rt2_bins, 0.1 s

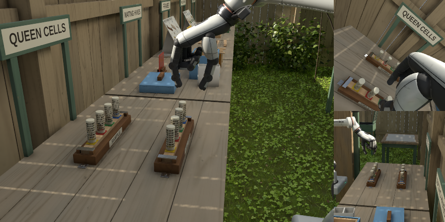R 499 -143 226, 6 0 -100, 100 3 6, 27, tips 21 33 176, 21 101 179, 9 62 105, -14 57 93, -30 55 85. Camera 365 719 471, 21 -91 -36, -97 -23 0

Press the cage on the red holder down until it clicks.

0 119 128 131 128 128 128 204 128 128 128 128 128 128 128 128 128 128 128 128 128 128 128
